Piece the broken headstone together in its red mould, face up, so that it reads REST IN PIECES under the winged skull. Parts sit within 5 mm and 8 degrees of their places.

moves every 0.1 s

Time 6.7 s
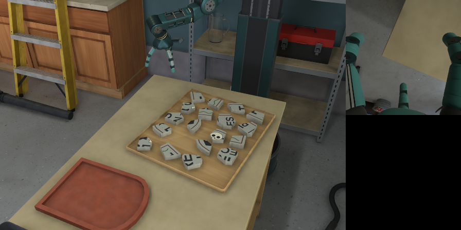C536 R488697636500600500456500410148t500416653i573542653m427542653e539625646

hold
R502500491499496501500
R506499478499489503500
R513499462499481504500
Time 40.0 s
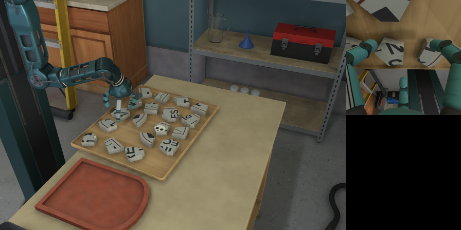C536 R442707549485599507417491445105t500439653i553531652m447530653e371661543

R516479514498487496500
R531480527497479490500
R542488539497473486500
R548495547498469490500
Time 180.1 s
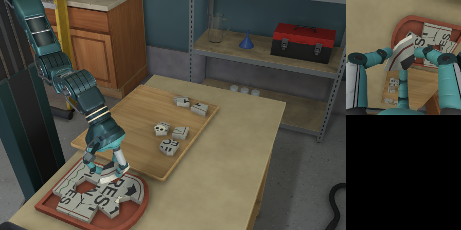C536 R458662416501600501428500569045t500468652i527515652m473515652e411621482

R500499500499500500500i489490495m510489495
Ri489490495m510489495
Ri489490495m510489495
R500503500i489490496m510489496e500503500
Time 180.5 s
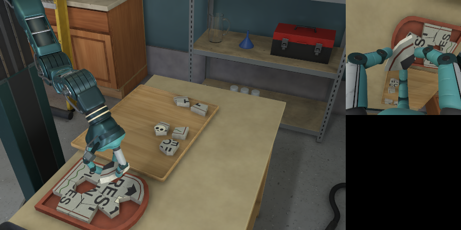C536 R458662416500600500427500569045t500468652i527515652m473515652e411621482

R500508500i489490496m510489496e500508500
R499514500i489490496m510489496e500515500
R499520500i489490495m510489495e500519500
R500525500i489490495m510489495e500521500
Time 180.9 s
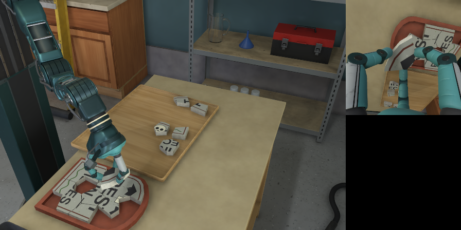C536 R458669416500600500427500569045t500468652i527515652m473515652e411627482

R500524500i489490495m510489495e500521500
R500522501i489490495m510489495e500521500
R500520500i489490495m510489495e500520500
R500519500i489490495m510489495e501520500
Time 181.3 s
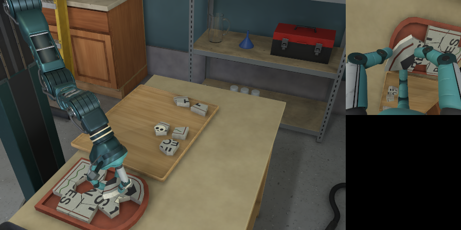C536 R458679416500600500427500569045t500468652i527515652m473515652e411636482

R500519500i490490495m510489495e501520500
R500519500i490490495m510489495e501520500
R500520500i490490496m510489495e500520500
R500520500i490490496m510489495e500520500
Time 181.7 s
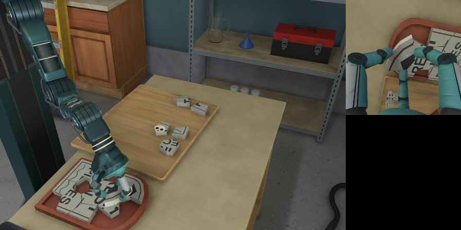C536 R458687416500600500427500569045t500468652i527515652m473515652e411644482

R500520500i490490496m509489495e500520500
R500519500i490490496m509489496e501520500
R500520500i490490496m509489496e500521500
R500519501i490490496m509489496e500521500
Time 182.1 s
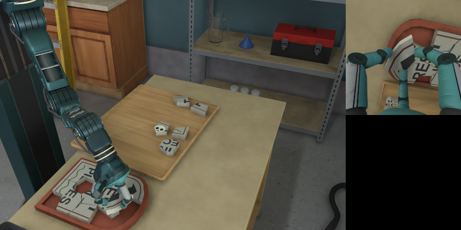C536 R458696416500600500427500569045t500469652i527515652m473515652e411653482

R500520501i490490496m509488496e500520500
R500519500i490490496m509488496e500519500
R500519500i490490496m509488496e500519500
R500517500i490490496m509488495e501519499
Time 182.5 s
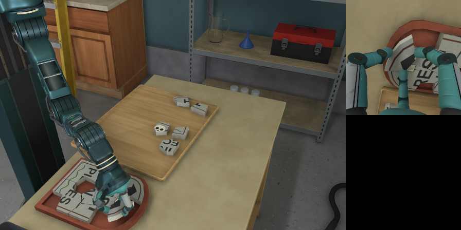C536 R458704416500600500427500569046t500469652i527515652m473515652e411661482

R500514500i490490496m509488495e501518499
R500509500i490490496m509488495e501513499
Ri490490496m509488496e501506499
Ri490490496m509488496
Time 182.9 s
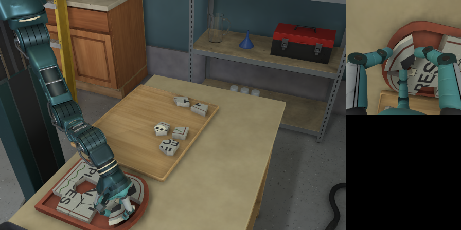C536 R458707416500600500427500569045t500469652i527516652m473515652e411666482

Ri490490496m509488496
Ri490490496m509488496
Ri491490496m509488495
R499501500500501500500i491490496m509488495
R498501500500502500500i491490496m509488495
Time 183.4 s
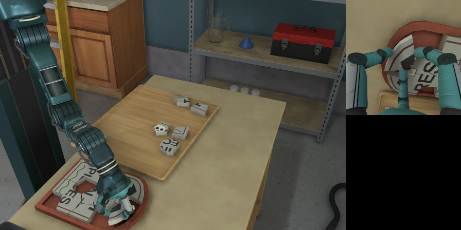C536 R458707416500600500428500569045t500469652i527516652m473515652e411667482

R497501500499504500500i491490496m509488496
R497502500499504500500i491490496m509488496
R498503500499503501500i491490496m509488496
R499505500i491490496m509488496
